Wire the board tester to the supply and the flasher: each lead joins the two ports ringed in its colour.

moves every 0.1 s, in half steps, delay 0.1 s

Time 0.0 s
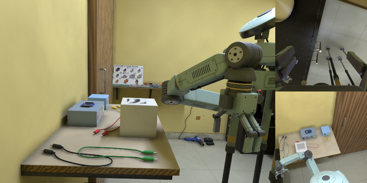C510 R567551376500600500473500596120e536530450

hold
R494488511500506500500e501478518
R482468528500516500500e504444551
R469444549500526500500e515406582
R460428563500534500500e526398597
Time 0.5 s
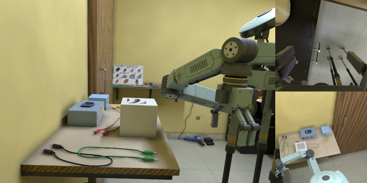C510 R563544382500600500484500599120e537519460

R454422571500538500500e526426588
R450424575500540500500e522456576
R445432576500540500500e521472571
R441438580500542500500e523474571
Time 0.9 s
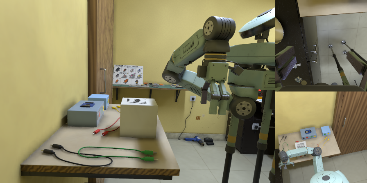C510 R553528397500600499513501599120e542507478

R438448589501544499500e532468577
R435458589501542499500e540464580
R431466593501542501500e544466579
R432476591501540501500e545474571
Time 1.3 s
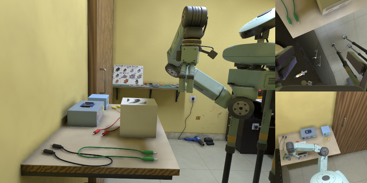C510 R538518417500600499544501590120e550500496

R431484590501540501500e542482562
R427486594501542501500e541484555
R428488593500540500500e537484545
R428488593500540500500e534484536
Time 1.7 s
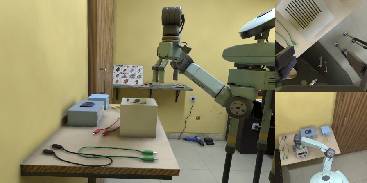C510 R523515437500600499569500572120e559496508

R429488591501540501500e528486526
R429490591503540500500e525486518
R440490576501532501500e517488509
R455492557501524501500e511490503
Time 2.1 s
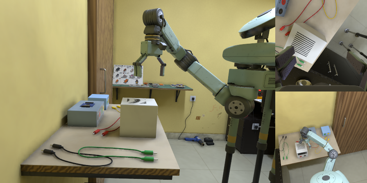C510 R508512456501600499587500550120e564494513

R472496535501516501500
R490500512
hold
hold
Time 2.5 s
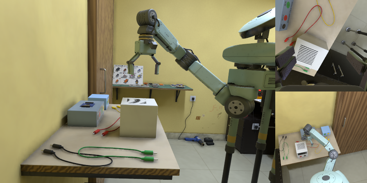C510 R505512461500600500590500543120e565493513

hold
hold
B503498500
B512494500
B525487500
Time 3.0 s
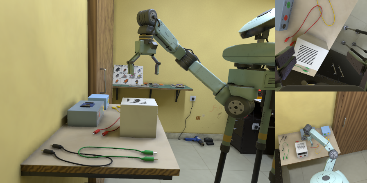C510 R504512461500600500590500543120e563493514

B536481500
B545476500
B552473500
B553472500
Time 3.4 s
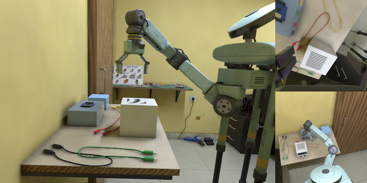C510 R486512465500600500590500543120e543493518

B555471501
B552473501
B546476500
B537480500
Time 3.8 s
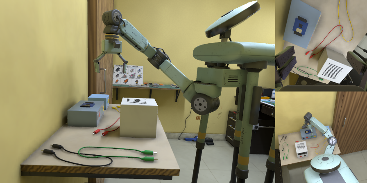C510 R460512470500600500590500544120e518493523

B528485500
B517492500
hold
hold
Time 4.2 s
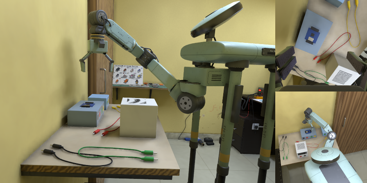C510 R448512473500600500590500544120e508493525

hold
hold
hold
hold
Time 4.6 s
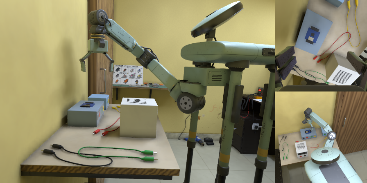C510 R449512472500600500590500544120e509493525

R505514482500474500460
R510532461500446500460
R514546442500424500460
R517554434500408500460
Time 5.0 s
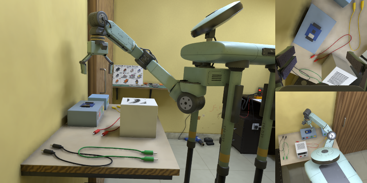C510 R450516467500600500575500566113e505498524

R520558428500402500460
R519558427500400500460
R519558424500398500460e461540473
R519558427500400500460e475518474
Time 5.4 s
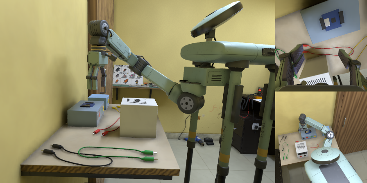C510 R454529451500600500511500599078e495508520

R519560430500398500460e473524471
R517562434500398500466e466542469
R513568447499400499500e477530478
R508570462500406500500e485528490
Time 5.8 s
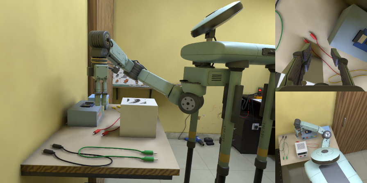C510 R458542436500600500439500579042e490514514

R508560479500420500500e486536500
R503546492499444499500
R500528497499468499500
hold
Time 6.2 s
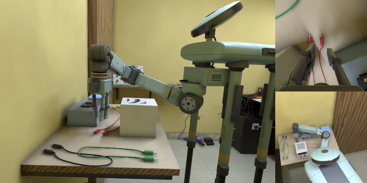C510 R459555432500600500407500538030e487521513

hold
R500500503
R500504503500500500493
R497528503
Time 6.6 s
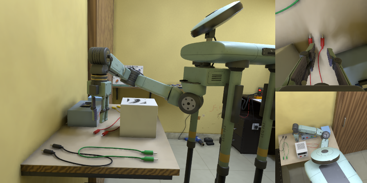C510 R459555432500600500407500536030e487521514

R493552504500498500500
R493558504e494538508
R496548501e496532507
R500528500e497518503
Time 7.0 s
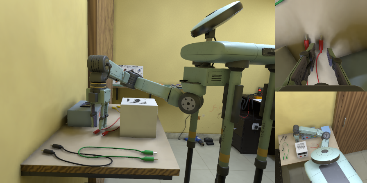C510 R458565433500600500406500535025e486528516

hold
hold
R500500500500500500477
hold
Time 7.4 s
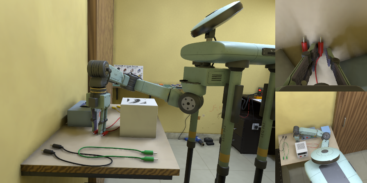C510 R458567433500600500406500535022e486529516

hold
hold
hold
hold
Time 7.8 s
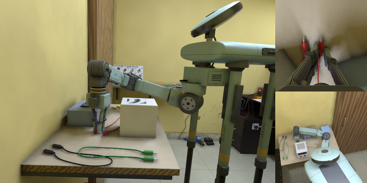C510 R458567433500600500406500535012e486529516

hold
hold
R500474503
R501448507500506500500e513454502
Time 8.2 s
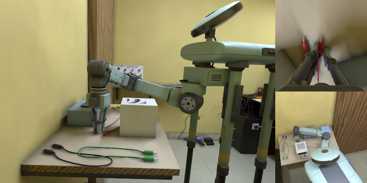C510 R458567433500600500406500535012e486528516

R512440524500528500500e529434522
R521450546500552500500e538444541
R528464564499572501500e548460559
R532480574500586500500e557468570
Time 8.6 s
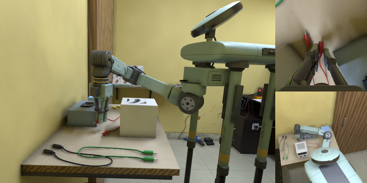C510 R461555440499600500419500559012e494516524

R533492579500590500500
R532498577499588499500e559490568
R529504569499576499500e552498558
R520512556500562500500e544498544
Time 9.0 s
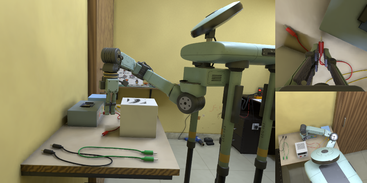C510 R468554457498600499472500596012e507513539

R502524534501540499500
R490532518501520499500
R489522505500506500500
hold
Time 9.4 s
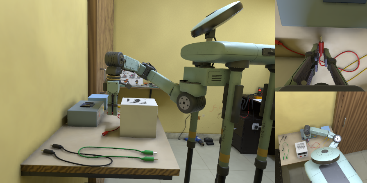C510 R469559463499600500497500600012e510514542

R500500500
hold
hold
R494500500
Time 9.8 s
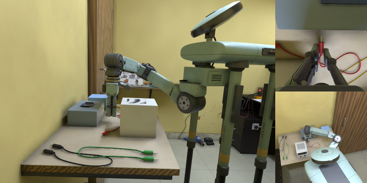C510 R468559463498600500497500600012e510514542

R486502500
R483502500
R482500498
R480500499
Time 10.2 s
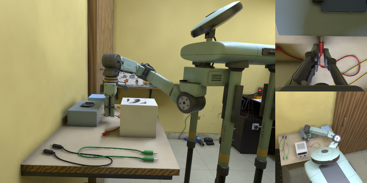C510 R465559463499600500497500600012e508515541

R479500501
R479500501
R479500501
R479500501
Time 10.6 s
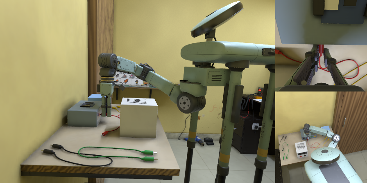C510 R462559463500600500497500600012e507515540

R477500499
R480502499
hold
hold
R493502501
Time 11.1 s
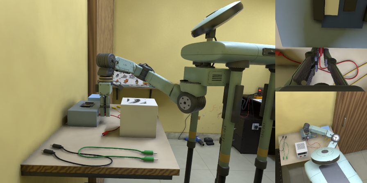C510 R461559463501600500497500600012e506515539

R501502501
R503502500
hold
hold
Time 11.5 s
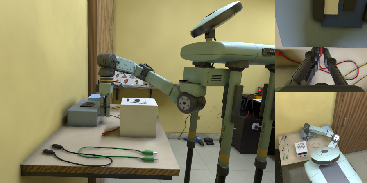C510 R461559463499600500497500600012e507515540

R501500501500502500518
hold
hold
hold
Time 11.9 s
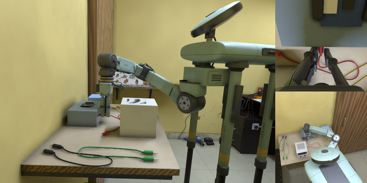C510 R461559463499600500498500600023e507515540

hold
hold
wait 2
R500468500
R502438496500496500500
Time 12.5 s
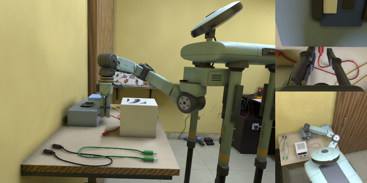C510 R461559463499600500498500600030e507514539

R505438479500478500500
R508460456499456499500
R513490427497428497500e455510455
R517518407497408497500e441528443
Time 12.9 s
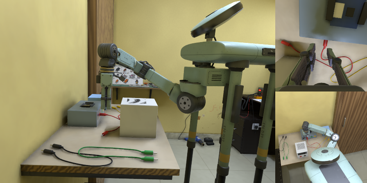C510 R462548456499600498475501597030e502512533

R520530396496398496500e434538430
R518530400495400494500
R515524417496414496500
R512518439497438497500
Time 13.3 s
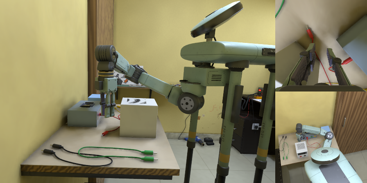C510 R466553435505600497416506554030e489520517

R508508468499468499500
R502502490
hold
hold
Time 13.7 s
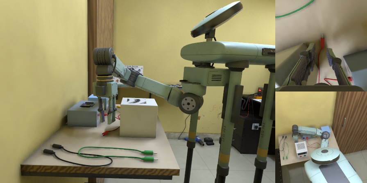C510 R468555429506600498407507535030e487522513

R500528500503500506493
R500556500505500511500
R500560500504500510500
R500548500
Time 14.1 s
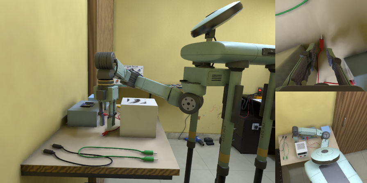C510 R468563429501600500406501535024e486525514

R500528500
hold
hold
R500502500500500500490
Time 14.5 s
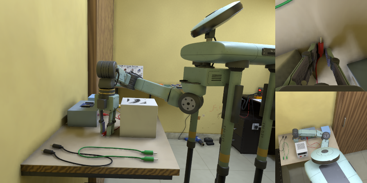C510 R468568429500600500407500535023e486526515

R500502500500500500490
R500502500500500500490
R499500501500500500482
R500500500
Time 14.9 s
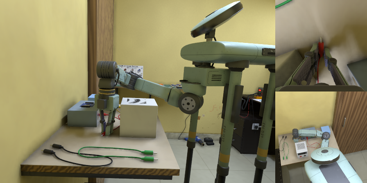C510 R468568429500600500406500535013e486526515

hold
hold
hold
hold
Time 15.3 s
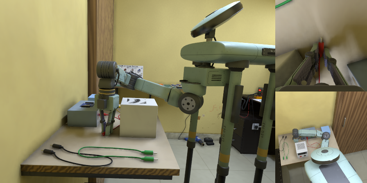C510 R468568429500600500407500535012e486526515

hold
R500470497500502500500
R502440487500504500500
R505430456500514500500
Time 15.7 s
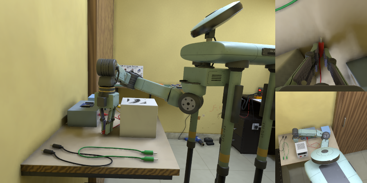C510 R468561428500600500407500537013e486523513

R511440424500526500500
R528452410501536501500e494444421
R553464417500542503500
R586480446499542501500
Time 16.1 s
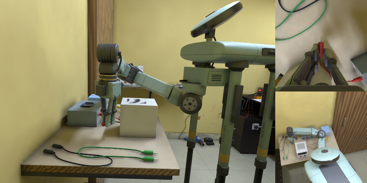C510 R474550411499600501419499558012e485512497

R611492478497540500500
R623498496497538500500
R623500502499538499500e506488497
R622502503500536497500e502492487
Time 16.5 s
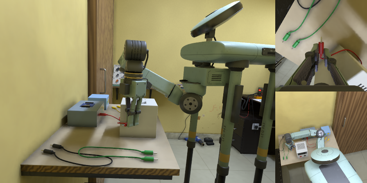C510 R499549408498600500439499579011e487506496

R623502505500538497500e496500476
R624500506500538497500e495498469
R618502515500540497500e497496470
R596510547500542497500e496508498
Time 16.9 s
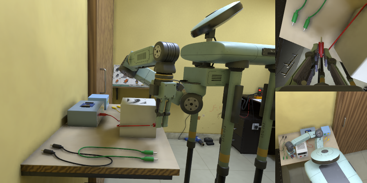C510 R525550410498600500464499593011e487504490

R571516578499544499500e493524537
R545520595499540496500
R516526592502534496500
R494536566502522496500
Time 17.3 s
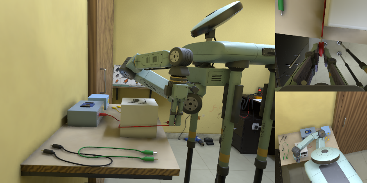C510 R535554428497600499492500600012e488509503

R482538533502510496500
R488526514
hold
hold
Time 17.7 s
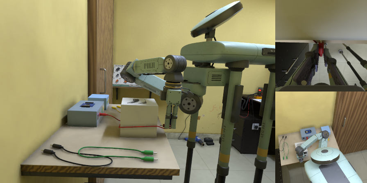C510 R532559432499600499497501600012e488513509

R500502503
R497502503
R491502505
R484504507503498500500
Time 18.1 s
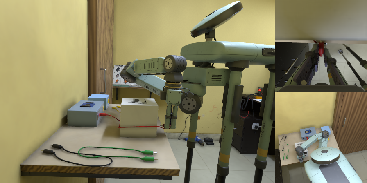C510 R532559433499600500497500600012e488514510

R482504504
R480500499500500500500
R477500499
R477500499
